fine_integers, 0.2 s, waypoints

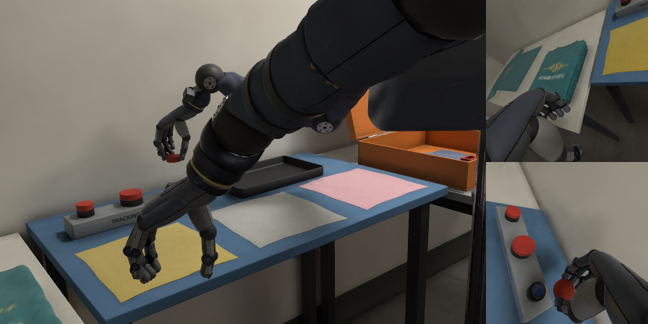R 615 -280 134, 3 0 -100, 100 -4 3, 30, tips 15 25 124, 21 70 125, 3 71 126, -13 64 122, -28 66 110. L 385 327 143, 0 0 -100, -100 0 0, 57, tips 15 -10 124, 21 -83 126, 4 -83 125, -13 -83 122, -28 -85 109. Base. Camera 163 877 441, 22 -94 -26, -98 -21 -6
61502,-28026,13418,22563,21610,284,3037,1537,2508,12395,2087,7025,12544,297,7067,12559,-1263,6357,12153,-2767,6604,10954,38507,32715,14283,22177,-22194,43,5734,1508,-1042,12412,2094,-8277,12560,380,-8276,12531,-1251,-8333,12184,-2772,-8489,10945,0,0,0

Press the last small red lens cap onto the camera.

61499,-26663,12129,22552,21632,276,1588,1864,6041,10990,2001,4735,11831,404,5700,12117,-1264,6354,12154,-2759,6590,10952,38508,32711,14280,22179,-22193,42,5723,1512,-1046,12412,2096,-8299,12568,383,-8305,12543,-1247,-8381,12189,-2769,-8501,10942,-1,0,4
